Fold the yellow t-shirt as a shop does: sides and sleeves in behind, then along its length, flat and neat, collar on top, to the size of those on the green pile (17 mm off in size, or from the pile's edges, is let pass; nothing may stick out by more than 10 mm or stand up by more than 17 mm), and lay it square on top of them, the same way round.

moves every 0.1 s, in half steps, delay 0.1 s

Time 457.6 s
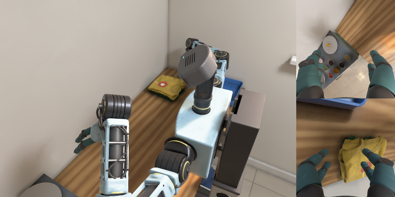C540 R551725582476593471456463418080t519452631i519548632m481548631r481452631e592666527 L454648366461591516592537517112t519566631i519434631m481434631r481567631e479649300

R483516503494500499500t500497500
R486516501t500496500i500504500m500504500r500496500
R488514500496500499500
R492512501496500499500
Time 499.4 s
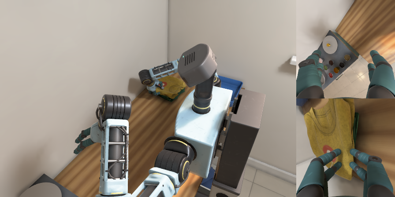C540 R505732552533581549453559434019t519482631i519518631m481517631r481482631e561670532 L454648366461591516592536517112t519566631i519434631m481434631r481567631e479649300

R506502503481500513500
R506502503481500513500m500501501
R504502503479500514500
R506502503479500514500
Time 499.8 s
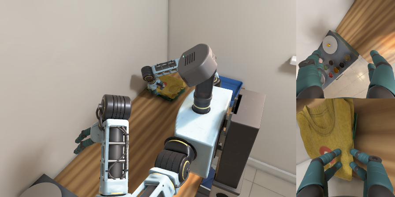C540 R505733553527587541449549429019t519482631i519518631m481517631r481482631e565669532 L454648366461591516592536517112t519566631i519434631m481434631r481567631e479649300

R503502505481500515500
R503502505481500513500
R504502503481500513500
Ri500501501m500502500
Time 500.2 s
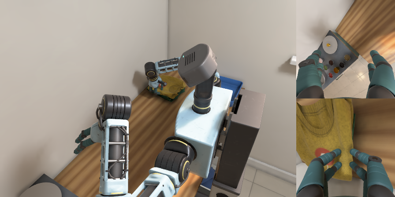C540 R505733553519593530446536424019t519482631i519518631m481517631r481482631e570668532 L454648366461591516592536517112t519566631i519434631m481434631r481567631e479649300

hold
hold
Rm500501500
hold
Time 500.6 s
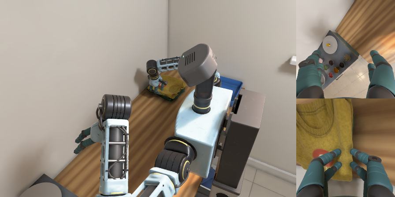C540 R505733553516596525444529422019t519482631i519518631m481519631r481482631e572668532 L454648366461591516592536517112t519566631i519434631m481434631r481567631e479649300

hold
R502496500
R502488500m500499500
R502482498
R504476499
R507476497i500500499
